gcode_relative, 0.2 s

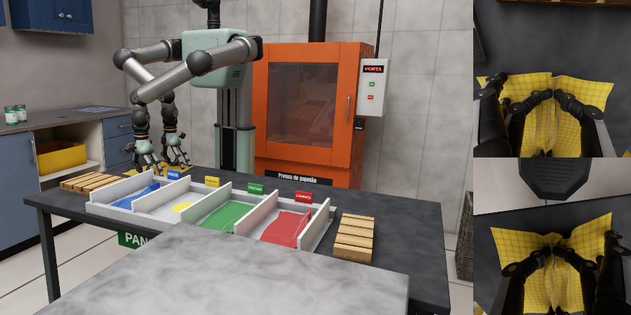R 365 6 9, 0 0 -100, -15 99 0, 0, tips 0 -10 144, 23 87 141, 0 8 144, -23 82 143. L 543 29 8, 1 0 -100, 15 -99 0, 0, tips 0 11 143, 23 -77 145, 0 -6 144, -23 -78 145. Base. Camera 1484 1253 460, -77 -59 -25, -61 79 1

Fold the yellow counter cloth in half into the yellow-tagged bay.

T1 G91 G1 X-0.3 Y-0.8 Z3.6
T1 M100 (index) 0.0 -1.2 0.7
T2 G91 G1 X0.3 Y0.6 Z3.0 A0.0 B0.0 C0.0 S0.2
